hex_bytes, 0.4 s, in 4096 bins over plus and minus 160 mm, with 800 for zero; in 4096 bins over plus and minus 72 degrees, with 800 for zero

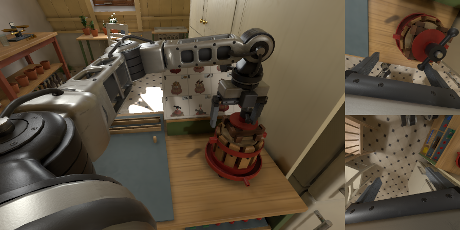R 433 113 -105, 0 100 0, -62 0 78, 110. L 177 300 374, 0 100 1, 99 0 11, 110. Base. Head 52 37. Camera 541, 0 60 80, 100 0 0

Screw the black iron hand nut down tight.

8008008008008008000009D264380D800800800000800800800800800
